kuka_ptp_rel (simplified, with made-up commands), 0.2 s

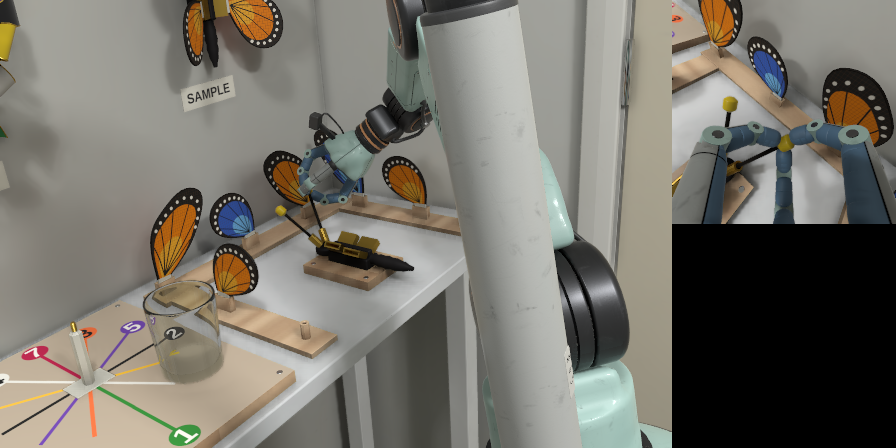R joints 56 35 88 72 62 -13, 488 -396 1027, 75 26 -60, 18 -96 -19, 13, tips 0 -13 131, 14 7 132, -13 8 132. Torso joints 253. Base. Camera -161 582 1445, 48 -79 -38, -87 -48 -9

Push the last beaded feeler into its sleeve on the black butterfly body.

PTP_REL {A1 0.10, A2 0.06, A3 0.54, A4 0.20, A5 0.01, A6 -0.45}
GRIP(0.0)
